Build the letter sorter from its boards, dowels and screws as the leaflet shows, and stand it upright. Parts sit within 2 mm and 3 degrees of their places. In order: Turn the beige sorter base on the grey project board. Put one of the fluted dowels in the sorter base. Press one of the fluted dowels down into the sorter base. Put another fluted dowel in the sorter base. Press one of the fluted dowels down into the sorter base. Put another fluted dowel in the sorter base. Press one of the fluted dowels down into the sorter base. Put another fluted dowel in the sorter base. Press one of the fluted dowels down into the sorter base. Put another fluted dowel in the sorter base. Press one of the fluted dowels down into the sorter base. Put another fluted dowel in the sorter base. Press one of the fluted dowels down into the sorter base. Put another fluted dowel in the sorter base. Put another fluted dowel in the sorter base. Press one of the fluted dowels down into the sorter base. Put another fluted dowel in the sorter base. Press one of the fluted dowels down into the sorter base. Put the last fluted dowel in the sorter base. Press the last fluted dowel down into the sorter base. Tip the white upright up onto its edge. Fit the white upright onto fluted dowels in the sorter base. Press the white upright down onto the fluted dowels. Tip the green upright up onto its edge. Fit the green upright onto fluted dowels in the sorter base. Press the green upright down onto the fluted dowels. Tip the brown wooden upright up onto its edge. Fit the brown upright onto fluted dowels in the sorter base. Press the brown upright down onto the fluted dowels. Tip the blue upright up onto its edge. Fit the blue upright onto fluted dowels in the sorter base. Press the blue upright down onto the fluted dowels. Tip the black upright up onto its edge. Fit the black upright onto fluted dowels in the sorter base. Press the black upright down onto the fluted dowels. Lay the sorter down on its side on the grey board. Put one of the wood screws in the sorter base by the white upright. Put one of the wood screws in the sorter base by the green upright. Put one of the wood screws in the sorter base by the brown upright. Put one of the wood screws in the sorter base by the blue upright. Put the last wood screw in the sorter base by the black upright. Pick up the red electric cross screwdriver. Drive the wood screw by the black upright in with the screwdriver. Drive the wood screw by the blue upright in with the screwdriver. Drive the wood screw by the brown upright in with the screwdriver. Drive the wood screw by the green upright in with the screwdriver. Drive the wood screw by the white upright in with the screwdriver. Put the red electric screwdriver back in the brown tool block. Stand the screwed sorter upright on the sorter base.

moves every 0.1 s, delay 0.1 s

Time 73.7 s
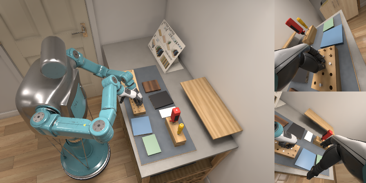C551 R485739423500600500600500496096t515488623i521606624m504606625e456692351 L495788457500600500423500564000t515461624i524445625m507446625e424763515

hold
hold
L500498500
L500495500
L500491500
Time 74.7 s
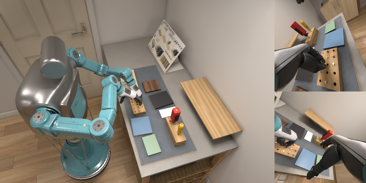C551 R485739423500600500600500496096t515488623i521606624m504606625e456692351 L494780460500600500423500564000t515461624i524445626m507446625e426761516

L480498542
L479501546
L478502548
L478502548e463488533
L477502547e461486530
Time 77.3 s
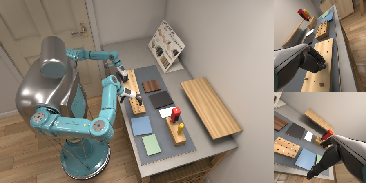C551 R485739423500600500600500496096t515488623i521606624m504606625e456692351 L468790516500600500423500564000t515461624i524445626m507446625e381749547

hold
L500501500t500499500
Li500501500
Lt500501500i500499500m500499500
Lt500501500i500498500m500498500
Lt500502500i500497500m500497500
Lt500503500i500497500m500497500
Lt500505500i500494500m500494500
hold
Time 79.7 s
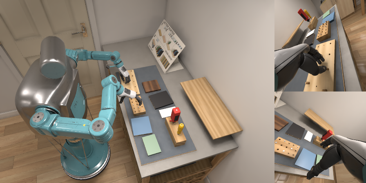C551 R485739423500600500600500496096t515488623i521606624m504606625e456692351 L471789513501600500423500564015t515468624i524438626m507438625e385749547

L499512500t500500501
L499511500t500500501
L500503500
L500495500
L501487499t501502501
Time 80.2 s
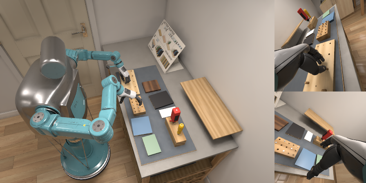C551 R485739423500600500600500496096t515488623i521606624m504606625e456692351 L471789513499600500423499564014t515467624i524438626m507438625e386749547

L501481499
L500487499
L500495500
hold
hold
hold
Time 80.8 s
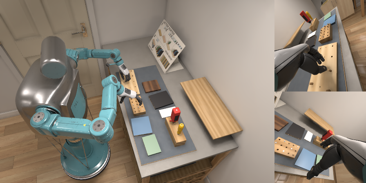C551 R485739423500600500600500496096t515488623i521606624m504606625e456692351 L471784513500600500423500564016t515469625i524438626m507438625e386747549

L504500493
L509499485
L516498475
L520498466e530513487
L523497460e535517481
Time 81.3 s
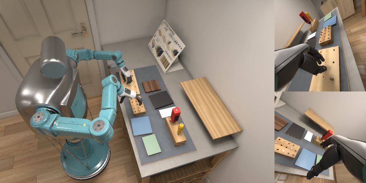C551 R485739424500600500600500496096t515488623i521606624m504606625e456692351 L475783505499600500423500564016t515469625i524438626m507438625e392748547

L525497457500500499500e537517476
L526497457
L525497457
L525497457
L525497457
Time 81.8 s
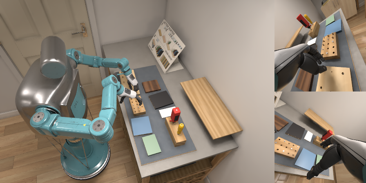C551 R485739423500600500600500496096t515488623i521606624m504606625e456692351 L489782483500600500423500564016t515469625i524438626m507438625e411756535

L525497457
L523497459
L520499465
L516502473
L509504484
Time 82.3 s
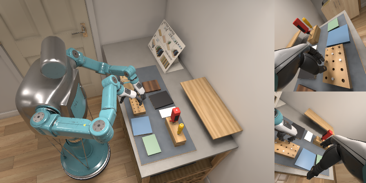C551 R485739423500600500600500496096t515488623i521606624m504606625e456692351 L501781462500600500423500564016t515469625i524438626m507438625e428758518

L504504493
hold
L500501499
hold
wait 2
L500504501501500500500
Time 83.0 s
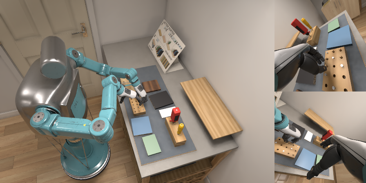C551 R485739423500600500600500496096t515488623i521606624m504606625e456692351 L502782459500600500423500564016t515469625i524438626m507438625e430759514

L500508501
L500511501
L500512500
L500510500
L500507500
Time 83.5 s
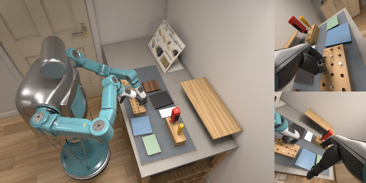C551 R485739423500600500600500496096t515488623i521606624m504606625e456692351 L502787459500600501423500564016t515469625i524438626m507438625e429760514

hold
hold
Lt500495500i500504500m500503500
Lt500493500i500506500m500505500
Lt500493500i500506500m500505500
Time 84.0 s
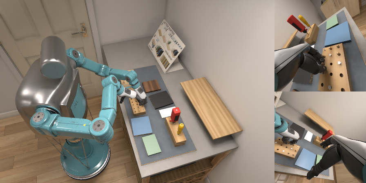C551 R485739423500600500600500496096t515488623i521606624m504606625e456692351 L502788459500600501423500564012t515467625i524440626m507440625e428760514

Lt500493500i500506500m500505500
Lt500494500i500506500m500505500
Lt500497499i500505499m500506499
Lt500496498i499502499m500501499
hold
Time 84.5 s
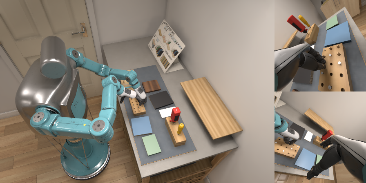C551 R485739423500600500600500496096t515488623i521606624m504606625e456692351 L502788459500600501423500564000t515461625i524447626m507446626e428760514

hold
hold
hold
hold
L500498500
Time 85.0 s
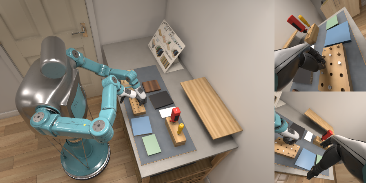C551 R485739423500600500600500496096t515488623i521606624m504606625e456692351 L502788459500600501423500564000t515460624i524446626m507445625e428760514

L500495500
L500491500
L500488501
L499484504
L498482508
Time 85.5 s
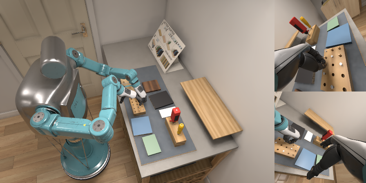C551 R485739423500600500600500496096t515488623i521606624m504606625e456692351 L502784459500600500423500564000t515460624i524446626m507445625e429759514

L495486520
L493491533
L490497543
L489500548
L488502550e475495529
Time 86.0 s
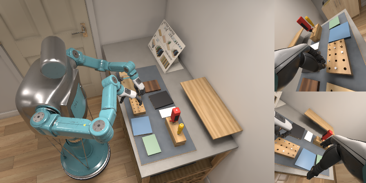C551 R485739424500600500600500496096t515488623i521606624m504606625e456692351 L499779475500600501423500564000t515460624i524446626m507445625e426756524

L488502551
L488502551
L489501550
L489502550
L489503549
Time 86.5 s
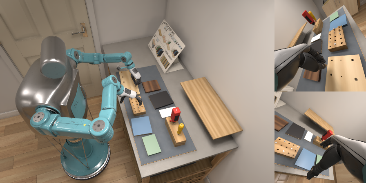C551 R485739423500600500600500496096t515488623i521606624m504606625e456692351 L493779501501600500424500564000t515460624i524446626m507445625e412752539

L490506543
L492510535
L495515522
L498517510
L499513503
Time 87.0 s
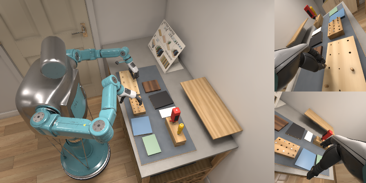C551 R485739424500600500600500496096t515488623i521606624m504606625e456692351 L488784519500600500423500564000t515460624i524446626m507445625e403747546

L500508500
L500504500
L500501500
hold
hold
L500501500
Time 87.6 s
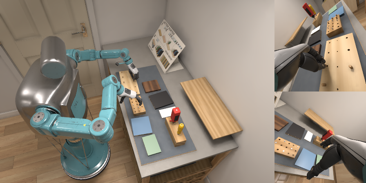C551 R485739423500600500600500496096t515488623i521606624m504606625e456692351 L488787520500600501423500564000t515460624i524446626m507445625e402748546

L500502500
L500503499
L500504499
L500505500
L500505500
